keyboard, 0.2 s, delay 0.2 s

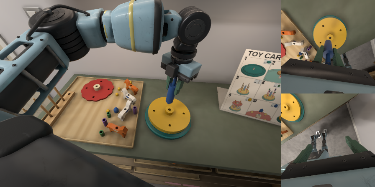R 303 124 5, 0 100 0, 92 0 -39, 110. L 120 291 308, -1 100 -1, 62 0 -78, 28. Base. Head 23 46. Camera 488, 0 72 70, 100 0 0

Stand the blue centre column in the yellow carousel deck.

L> f9 x10
